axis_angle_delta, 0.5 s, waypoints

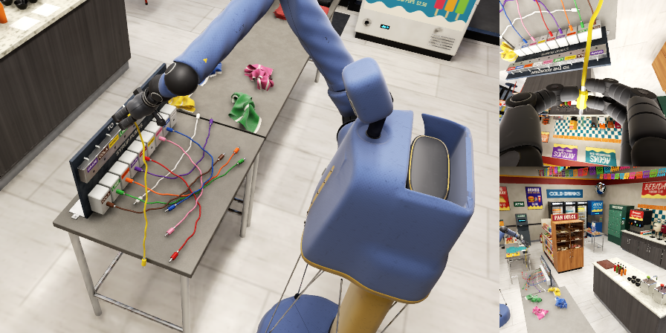R 810 56 562, 59 -23 -77, 36 93 0, 8, tips 0 -17 158, 15 12 159, -15 16 159. Base. Camera 150 1082 1547, 16 -69 -71, -95 -30 8

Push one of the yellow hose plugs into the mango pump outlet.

position: 0.9 -16.7 -8.7; rotation: 0.21 0.74 0.64 11.2; gripper: 0.0; thumb: 0.0 2.2 -1.5; index: 0.0 -1.9 -1.1; middle: 0.0 -2.0 -1.1
base: 0.0 0.0 0.0
